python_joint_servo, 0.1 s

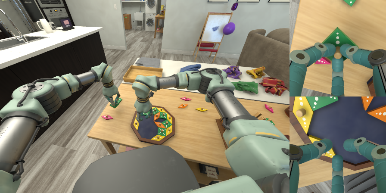R joints 87 26 -96 107 -127 102 35, 461 -84 82, 2 -1 -100, -97 -26 -1, 20, tips 0 -18 146, 15 10 146, -15 9 146. L joints 89 13 -98 59 -117 98 -43, 620 92 78, 0 0 -100, 50 -86 0, 8, tips 0 12 146, 10 -6 146, -10 -6 146. Torso joints 263. Base. Head -12 43. Camera 108 -16 584, 71 -15 -68, -21 -98 0
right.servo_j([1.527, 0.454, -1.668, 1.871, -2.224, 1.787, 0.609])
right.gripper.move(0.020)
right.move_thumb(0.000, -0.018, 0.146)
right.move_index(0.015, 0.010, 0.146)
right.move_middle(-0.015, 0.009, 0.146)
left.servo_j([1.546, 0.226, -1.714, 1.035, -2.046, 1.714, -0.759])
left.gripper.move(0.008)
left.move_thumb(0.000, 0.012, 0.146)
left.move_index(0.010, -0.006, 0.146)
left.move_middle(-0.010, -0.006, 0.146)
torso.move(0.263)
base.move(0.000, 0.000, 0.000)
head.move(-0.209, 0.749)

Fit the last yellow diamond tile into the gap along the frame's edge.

right.servo_j([1.549, 0.649, -1.683, 1.926, -2.199, 1.769, 0.513])
right.move_thumb(0.000, -0.017, 0.146)
right.move_index(0.015, 0.009, 0.146)
right.move_middle(-0.015, 0.008, 0.146)
left.servo_j([1.560, 0.216, -1.713, 1.148, -2.053, 1.720, -0.714])
left.gripper.move(0.000)
left.move_thumb(0.000, 0.009, 0.144)
left.move_index(0.005, -0.003, 0.144)
left.move_middle(-0.005, -0.003, 0.143)
